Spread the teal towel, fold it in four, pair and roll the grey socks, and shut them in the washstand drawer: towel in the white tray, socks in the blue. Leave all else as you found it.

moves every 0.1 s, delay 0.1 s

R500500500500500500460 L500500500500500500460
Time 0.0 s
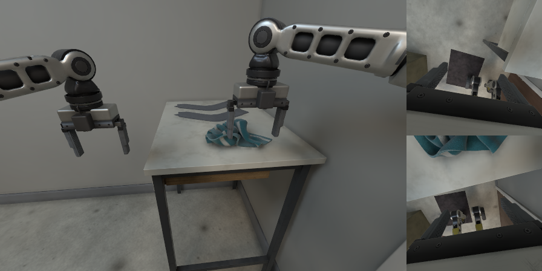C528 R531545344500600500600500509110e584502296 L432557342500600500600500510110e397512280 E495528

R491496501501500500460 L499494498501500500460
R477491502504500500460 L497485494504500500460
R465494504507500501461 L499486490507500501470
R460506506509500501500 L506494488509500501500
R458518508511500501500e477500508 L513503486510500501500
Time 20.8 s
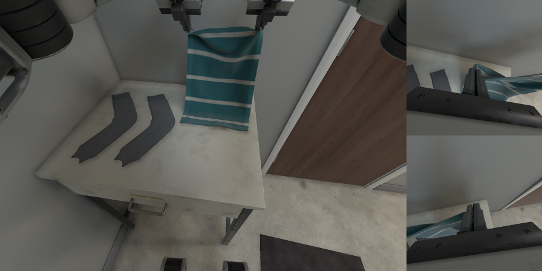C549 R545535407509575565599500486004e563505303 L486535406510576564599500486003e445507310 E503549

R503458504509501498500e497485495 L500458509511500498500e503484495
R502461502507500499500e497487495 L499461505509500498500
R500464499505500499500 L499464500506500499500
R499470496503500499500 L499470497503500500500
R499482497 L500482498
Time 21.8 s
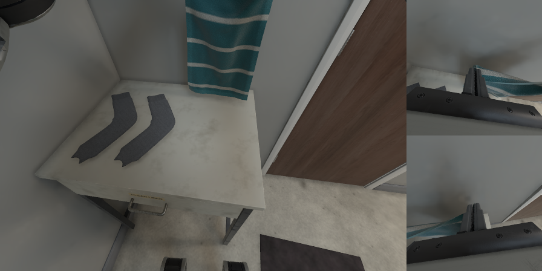C549 R546509408511565576599500486004e559495300 L486509409511563577599500485003e448497307 E503549

hold
L500500500
hold
hold
hold
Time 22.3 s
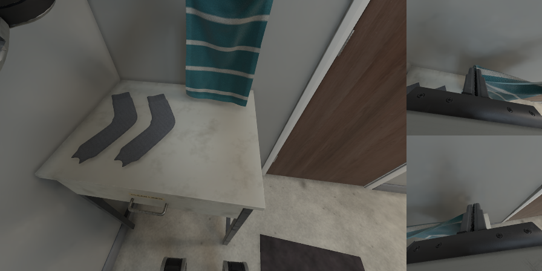C549 R546509408511565576599500486004e559495300 L486509409511563577599500485003e448497307 E503549

hold
R500513487495501501500 L498513487494500501500
R499525474489501502500 L496525473488500502500
R497528465487500502500 L494528463486500502500
R495527460487500502500 L493527457487500502500
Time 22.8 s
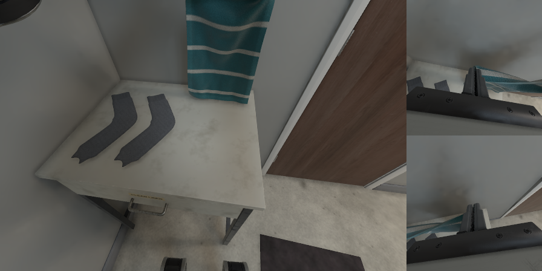C549 R546514402511570571599500485004e566494299 L486514404510569571599500485003e442497307 E503549

R494527456489500502500e532493487 L492527453488500502500e462497493
R494528455490500502500e529494487 L492529452489500501500e465497492
R495533457490500501500e525499489 L492533454490500501500
R494537460491500501500 L493537458491500502500
R494541463492501501500 L494541462492500502500
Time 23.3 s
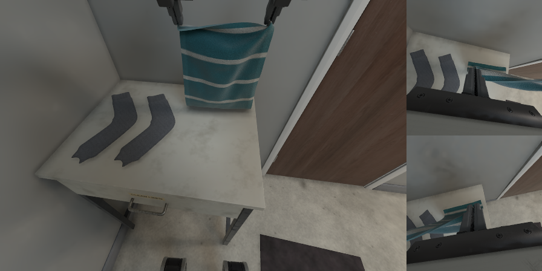C549 R543529380508583556599500486004e582492293 L482529380509582556599500485003e423496303 E503549

R495543464492501501500 L494543463492499501500
R495544465493500501500 L494544464492499501500
R495544465493500501500e513509497 L494544465493500501500e484511496
R495544465493501501500e510508498 L494545465493500501500e485511496
R495543466493500501500e508510499 L494544465493500501500e487513498
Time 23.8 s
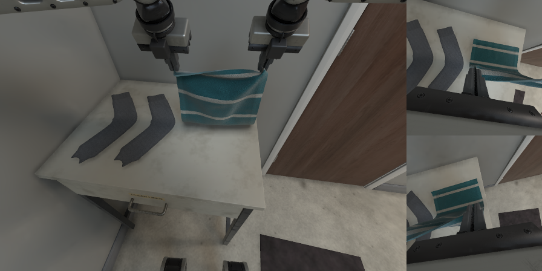C549 R540552360507589544599500486004e592497290 L479552360506589545599500486003e412503301 E503549

R495543466493500501500 L494544465493500501500e490515499
R495544465493500501500 L494543465493500501500e491515499
R495543465493500501500 L494543465493500501500e491516499
R495543466493500501500 L495543465493500501500e493517500
R495542467493500501500 L495542465494500501500e494517500
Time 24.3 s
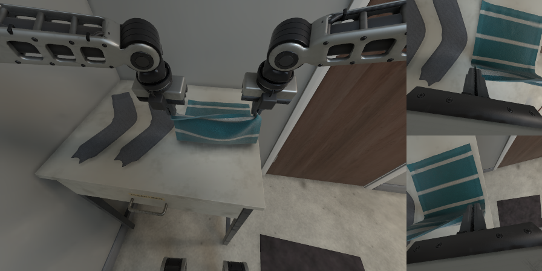C549 R537576341505594533599500486004e595504291 L476576341505594533599500486003e406511300 E503549

R495539467494500501500 L495539466494500501500e498517501
R495535467494501500500 L495535468494500501500e499516501
R496531469494501500500 L495531470494500501500
R496528471494500501500 L495528471494500501500
R496524473495500501500 L495525472495500501500
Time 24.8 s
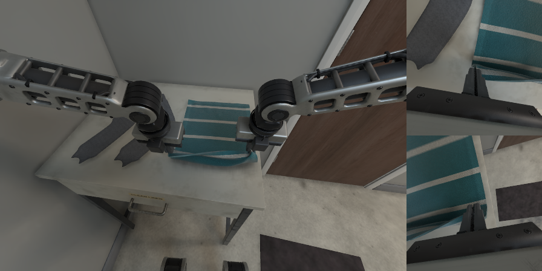C549 R534598322503598521599500485004e595514294 L473598321504598521599500486003e404521301 E503549

R497523473495500501500 L496523473495500501500
R497521475495500501500 L496520476495500501500
R498513485497500500500 L497512485
L499504494
hold
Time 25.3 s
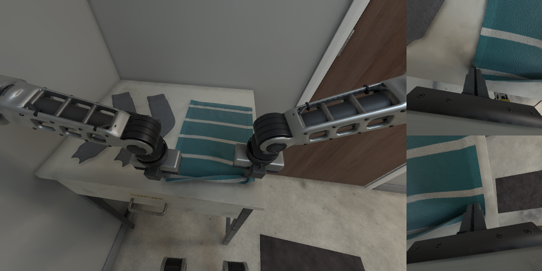C549 R532608311502599514599500485004e595519295 L471608310502599514599500486003e403527300 E503549

hold
R500500499500500500536 L500500500500500500537
R500500497 L499500499
R499499493 L499500498
R498498489 L500499498
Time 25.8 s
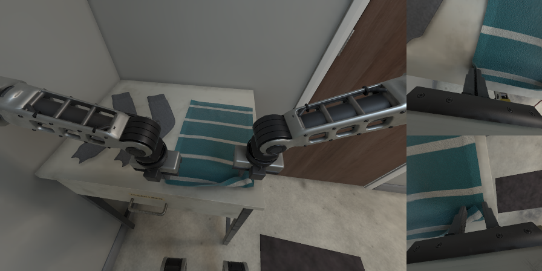C549 R532608310502599514599500485040e595520295 L471608309502599514599500486003e403527300 E503549

R497497483e498495501 L500496498
R496494479 L500493498
R496486482500501500500 L500486501499499500500
R498479490499503501500 L501479505499497500500e498484499
R501478503498509502500 L502479511498492499500
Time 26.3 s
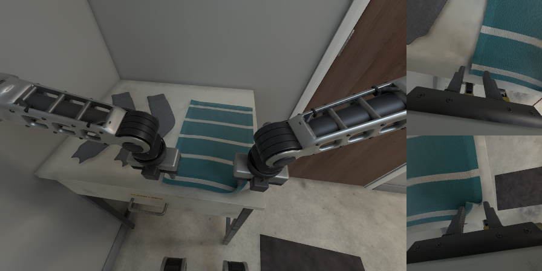C549 R531603301502599514599500484040e594517295 L471603309502599513599500487040e402525300 E503549

R503482514498515503500 L504482517497486498500
R505492523496522505500 L505491525495479497500
R506500527495527506500 L507500529494474496500
R506505529495529507500 L507505530494472495500
R506506530496530507500e504507498 L507506530494471495500e509505505
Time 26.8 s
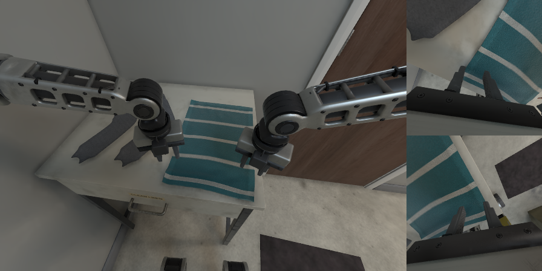C549 R533597311498600507586506449040e599516291 L474597321504600506597495523040e404522301 E503549

R506505530496531506500 L507506531493471495500
R506505529495531506500 L507506531493471495500
R506506529495530507500 L507505531494471495500
R506506530496530507500 L508505531494471495500
R505505531496531507500 L508505531494471495500
